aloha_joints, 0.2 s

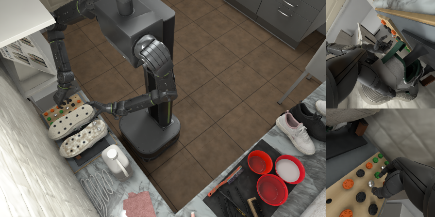R joints 53 48 -106 96 6 -41 91, 458 -208 62, -1 0 -100, 99 14 -1, 18, tips 12 18 104, 13 60 105, 5 37 62, -8 34 55, -18 33 50. L joints -16 5 -32 83 -16 27 -83, 390 -30 125, 100 -4 7, 4 100 0, 66, tips 14 7 104, 18 -70 106, 4 -74 106, -10 -75 102, -23 -73 92. Torso joints 861. Base. Camera 463 710 1271, -32 -37 -87, -76 65 0
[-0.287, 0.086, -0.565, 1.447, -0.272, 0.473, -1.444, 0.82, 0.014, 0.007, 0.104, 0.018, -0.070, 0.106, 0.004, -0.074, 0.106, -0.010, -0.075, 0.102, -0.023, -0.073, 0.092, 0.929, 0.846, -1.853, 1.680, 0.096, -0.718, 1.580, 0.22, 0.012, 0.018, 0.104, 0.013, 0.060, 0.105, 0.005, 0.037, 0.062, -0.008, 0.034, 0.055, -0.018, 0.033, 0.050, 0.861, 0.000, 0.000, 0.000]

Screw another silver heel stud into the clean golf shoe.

[-0.285, 0.087, -0.566, 1.445, -0.272, 0.476, -1.444, 0.63, 0.010, -0.030, 0.105, 0.018, -0.050, 0.102, 0.003, -0.059, 0.103, -0.010, -0.070, 0.102, -0.023, -0.074, 0.092, 0.883, 0.803, -1.837, 1.602, 0.057, -0.689, 1.604, 0.23, 0.012, 0.018, 0.104, 0.013, 0.060, 0.105, 0.005, 0.036, 0.061, -0.008, 0.034, 0.055, -0.017, 0.033, 0.050, 0.861, 0.000, 0.000, 0.000]
